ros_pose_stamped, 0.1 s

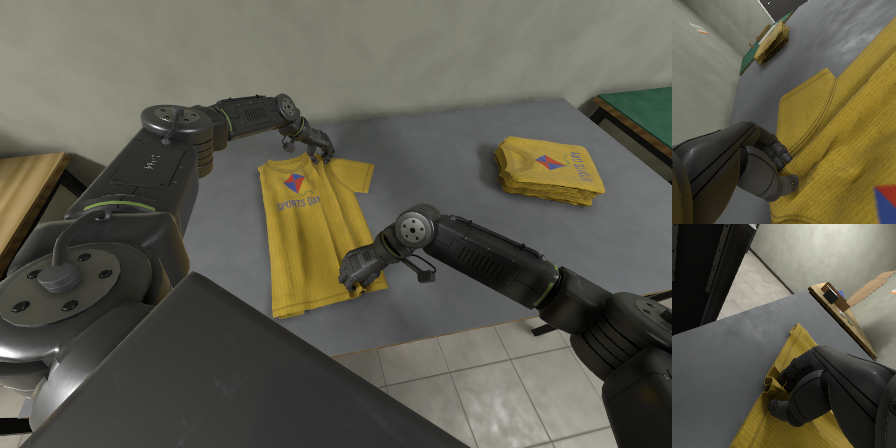R 332 102 13, 0 0 -100, -69 72 0, 17, tips 13 26 104, 18 55 105, 3 56 105, -10 53 102, -23 55 92. L 626 387 13, 5 5 -100, -70 72 0, 16, tips 13 -27 104, 18 -55 105, 4 -57 105, -11 -54 102, -24 -55 92. Base. Head 30 55. Camera 114 36 561, 50 29 -82, 50 -87 0
right_pose: {position: {x: 0.3322, y: 0.1024, z: 0.0131}, orientation: {x: -0.375, y: 0.927, z: 0.002, w: 0.001}}
right_gripper: {position: 0.0166}
right_thumb: {thumb_x: 0.0128, thumb_y: 0.0260, thumb_z: 0.1041}
right_index: {index_x: 0.0175, index_y: 0.0548, index_z: 0.1050}
right_middle: {middle_x: 0.0032, middle_y: 0.0557, middle_z: 0.1049}
right_ring: {ring_x: -0.0105, ring_y: 0.0533, ring_z: 0.1024}
right_little: {little_x: -0.0233, little_y: 0.0553, little_z: 0.0917}
left_pose: {position: {x: 0.6259, y: 0.3868, z: 0.0132}, orientation: {x: -0.375, y: 0.926, z: 0.014, w: 0.033}}
left_gripper: {position: 0.0159}
left_thumb: {thumb_x: 0.0127, thumb_y: -0.0273, thumb_z: 0.1039}
left_index: {index_x: 0.0176, index_y: -0.0549, index_z: 0.1048}
left_middle: {middle_x: 0.0035, middle_y: -0.0567, middle_z: 0.1049}
left_ring: {ring_x: -0.0106, ring_y: -0.0536, ring_z: 0.1024}
left_little: {little_x: -0.0236, little_y: -0.0553, little_z: 0.0918}
base: {forward: 0.0000, left: 0.0000, turn_left: 0.000}
head: {pan: 0.523, tilt: 0.960}

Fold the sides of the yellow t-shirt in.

right_pose: {position: {x: 0.3317, y: 0.1042, z: 0.0098}, orientation: {x: -0.374, y: 0.927, z: 0.001, w: -0.001}}
right_gripper: {position: 0.0000}
right_thumb: {thumb_x: 0.0174, thumb_y: 0.0587, thumb_z: 0.0873}
right_index: {index_x: 0.0165, index_y: 0.0372, index_z: 0.0979}
right_middle: {middle_x: 0.0037, middle_y: 0.0470, middle_z: 0.1013}
right_ring: {ring_x: -0.0103, ring_y: 0.0511, ring_z: 0.1023}
right_little: {little_x: -0.0232, little_y: 0.0525, little_z: 0.0917}
left_pose: {position: {x: 0.6243, y: 0.3892, z: 0.0091}, orientation: {x: -0.375, y: 0.926, z: 0.016, w: 0.032}}
left_gripper: {position: 0.0000}
left_thumb: {thumb_x: 0.0163, thumb_y: -0.0573, thumb_z: 0.0887}
left_index: {index_x: 0.0166, index_y: -0.0390, index_z: 0.0987}
left_middle: {middle_x: 0.0035, middle_y: -0.0474, middle_z: 0.1014}
left_ring: {ring_x: -0.0106, ring_y: -0.0513, ring_z: 0.1023}
left_little: {little_x: -0.0235, little_y: -0.0531, little_z: 0.0917}
